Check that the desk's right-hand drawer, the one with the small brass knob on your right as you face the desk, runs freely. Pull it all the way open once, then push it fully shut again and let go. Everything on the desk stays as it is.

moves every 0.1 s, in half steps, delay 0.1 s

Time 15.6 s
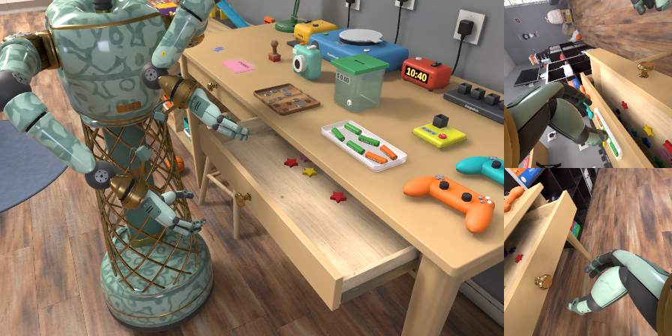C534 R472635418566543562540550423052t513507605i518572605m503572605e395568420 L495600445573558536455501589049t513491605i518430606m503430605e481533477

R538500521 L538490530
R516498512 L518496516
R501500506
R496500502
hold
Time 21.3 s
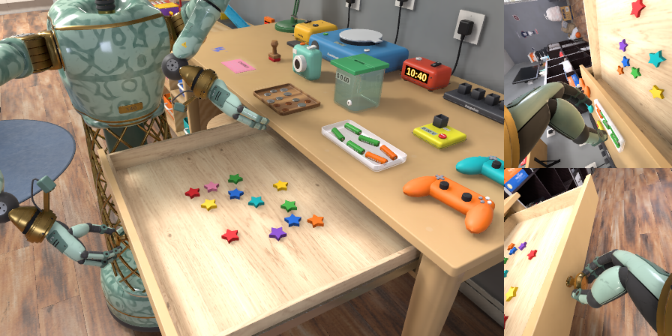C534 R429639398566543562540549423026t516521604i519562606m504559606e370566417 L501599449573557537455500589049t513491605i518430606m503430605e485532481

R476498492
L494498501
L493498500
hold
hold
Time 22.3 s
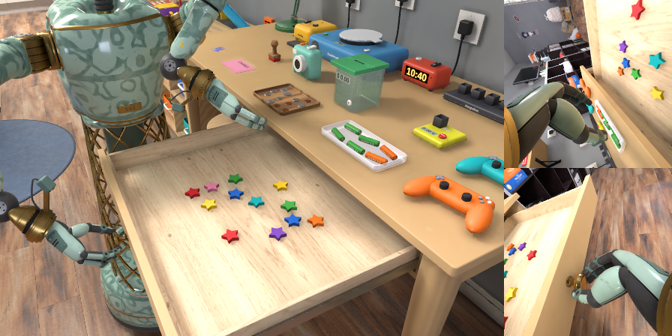C534 R429639398566544561539549422026t515522604i519561606m503559606e370566417 L500598448574557537455500589049t513491605i518430606m503430605e485532481

R567500539m500488496
R596500555
R611500564e557512503 L515504509
R614500566
R609500563
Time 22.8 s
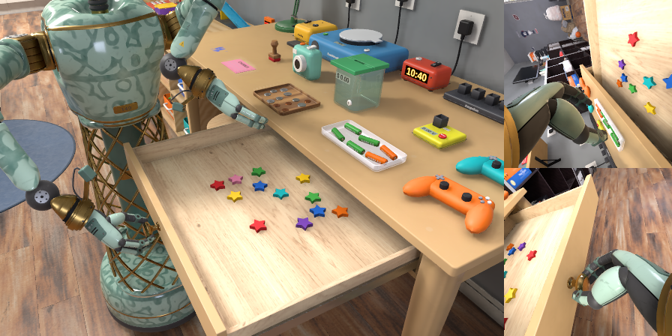C534 R450639408566544561539550422026t514520604i518560605m502558605e381567417 L501599449573557537454500589049t513491605i518430606m503430605e486532482

R601500560501500498500
R598500558 L497500501
R600500559 L499500502
R601500560
R596500557
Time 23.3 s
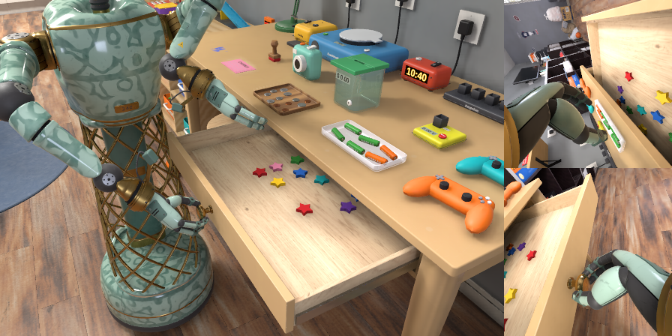C534 R475639421566544561539550422026t514520604i518560605m502557605e397573422 L500599448573557537455500589049t513491605i518430606m503430605e486532481

R586500551
R568500542
R552500534
R534500526
hold
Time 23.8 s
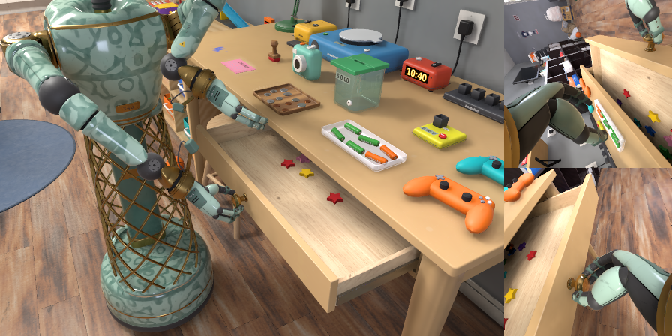C534 R490639428566544561539550423026t514520604i518559605m502557605e411574430 L500599449573557537455500589049t513491605i518430606m503430605e485532481

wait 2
Ri499482494m501491496 Lt500499500
R505500510t501514497i500491498m501495498 Lt500491500i500509500m500509500
R502500508t500499500i501500500m501500500 Lt500488500i500511500m500512500
R499500509t500498500i500502500m500502500 Lt500488500i500512500m500512500
R497500508t500498500i500503500m500503500 Lt500490500i500506500
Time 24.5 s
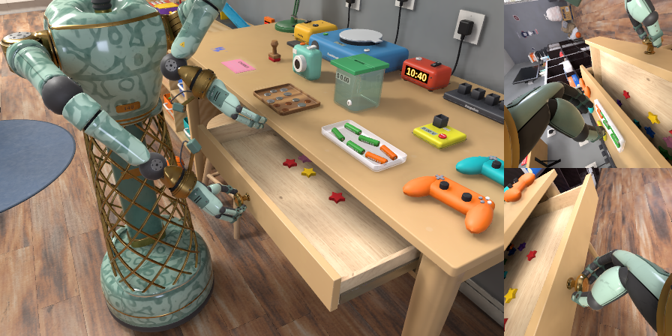C534 R490639428566543561539550423030t514517604i519561605m502559606e410574430 L501599449573557537455500589029t513482605i518440606m503441605e485532481

R494500506t500497500i499503500m500504500 Lt500497500i500506500m500505500
R490498501t500492500i500508500m500509500 L492498502t500496500i500505500
R488498500t499490500i500510500m501511500 L474502500500500500500t500497499i500504499m500501500
R487500502t499493500i500506500m501508500 L452506501t501487496i500509497m500504499
R477498495 L428512502t500499500i500501500m500501500
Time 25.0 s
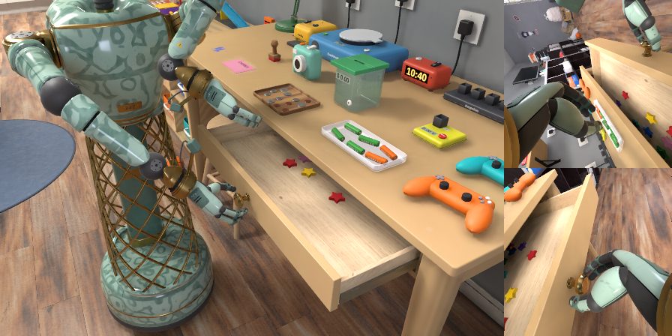C534 R489639428566543561539550423049t513509604i518571605m503570606e408575428 L496599449573557537455500589014t513473604i518448605m503446605e482532478

R462496486 L411516504i500498501
R441494478 L399520503e425516458
R425490473 L398528505i500498500e418524461
R413484470 L413550507e432548458
R406482470 L433574506e450572455
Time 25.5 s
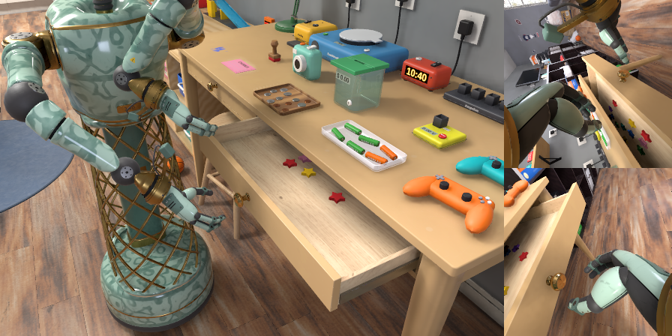C534 R470636419566543561539550422050t513508604i518571605m503571606e392572420 L469610450574557537455500589016t513475605i518446605m503447605e462539466

R408480474 L464592506e468582461
R417480479 L491602506e491596469
R436482486 L513598510e511594479
R455486493 L524586515e521580489
R477494500 L529562518e531560496
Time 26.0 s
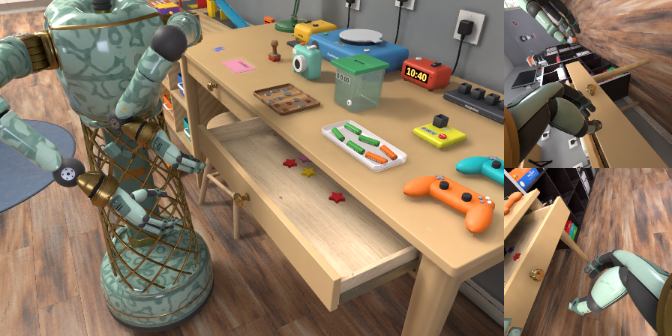C534 R452631414566543561539550423050t513508604i518571605m503571606e376564417 L468633451574557537455500589016t513475605i518446605m503447605e459564459

L529538518e528532501
R500500504 L519518512e518514502
Le509504501
hold
hold
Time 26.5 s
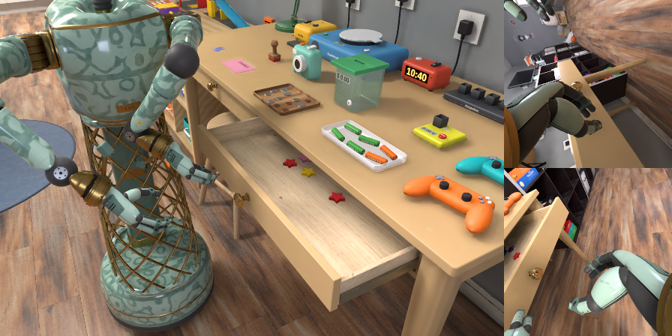C534 R451631414566543561539550423050t513508604i518571605m503571606e376563417 L472639453573557537455500589016t513475605i518446605m503447605e463569459

L514500508
L528500515
L537500520
L545500526
L558500531
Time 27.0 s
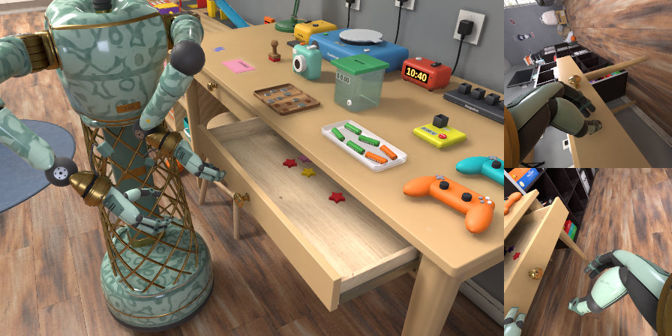C534 R451631413566543561539550423050t513508604i518571605m503571606e376563417 L479639457573558536456500590015t513475605i518446605m504448604e467567460

L575500542
R506498509 L594500554500496500500m499497503e559490518
R510498511 L600500559m499496504e562490522
L598500558m499496504e554492524
L591500551m499496504e548492525
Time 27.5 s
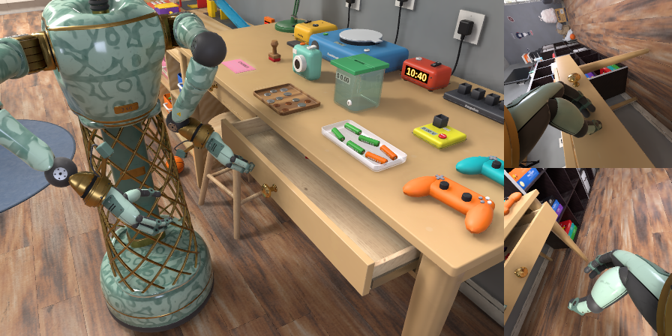C534 R452631414566543562540550423050t513508604i518571605m503571606e377563417 L500639467573558536455500589015t513475605i518446605m504448603e481563464

L584502547m498496504
L575502542m498496504
R500500504 L564502537
L553502533m498495504
L544502527
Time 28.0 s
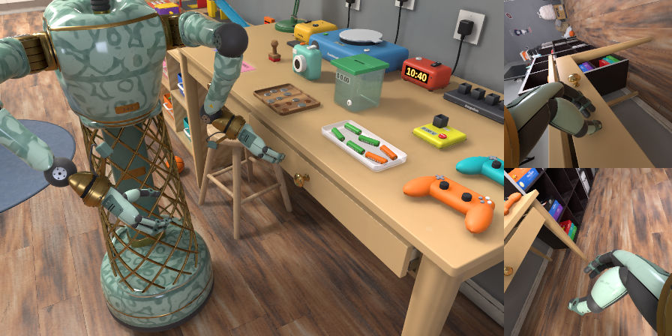C534 R451631413566543561539550423050t513508604i518571605m503571606e376563417 L516639476573558536455500590016t513475605i518446605m503447605e491561470

L537502523
L534502521m499495503
R501500506 L532502520m499495503
hold
L514502511
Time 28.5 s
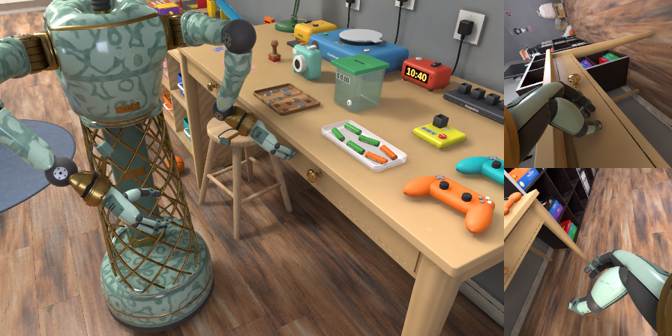C534 R451631413566543562539550423050t513508604i518571605m503571606e376563417 L522638479573558536455500590016t513475605i518446605m503447605e494561472

Lm499494503
hold
L511502509t500504500i500496500m499489503
L496498502t500512500i500488500m499479502
L479490492t500520500i500480500m499467500
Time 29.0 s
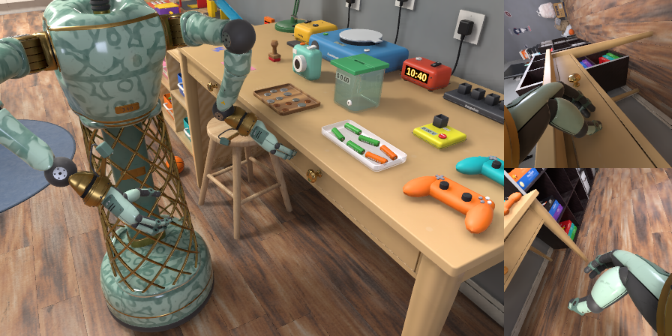C534 R452631414566543562540550423050t513508604i518571605m503571606e376563417 L521638479573558537455500589024t513479605i518442605m503442606e493561472

L454482476t500523500i500477500m499466498
L430474461m500483497
L420472458m501499499
L424474463m501506500
L443480474m501506501
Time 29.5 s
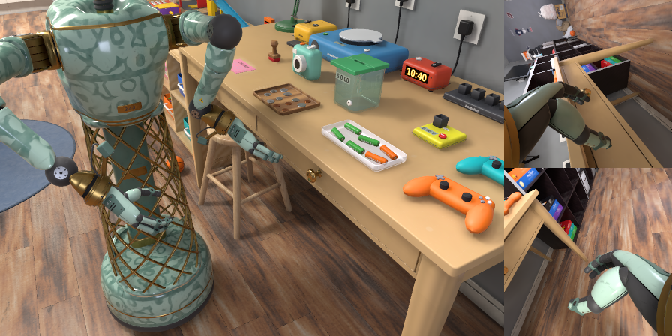C534 R451631413566543561539550423050t513508604i518571605m503571606e376563417 L504632470573558537455500589071t513501605i518420605m503416605e483556466

L463488484t500501500
L484496495
hold
L501500503
hold
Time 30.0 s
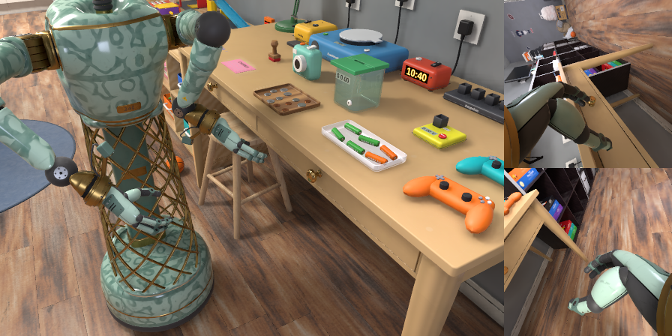C534 R452631414566543561539550423050t513508604i518571605m503571606e376563417 L499630467573558537454500589070t513502605i518420605m504419606e479555465

hold
hold
hold
hold
hold
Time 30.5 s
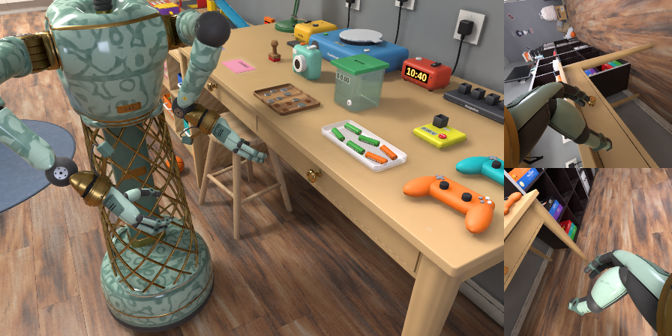C534 R451631414566543561539550423050t513508604i518571605m503571606e376563417 L499630467573558537454500589070t513502605i518420605m504419606e479555465

hold
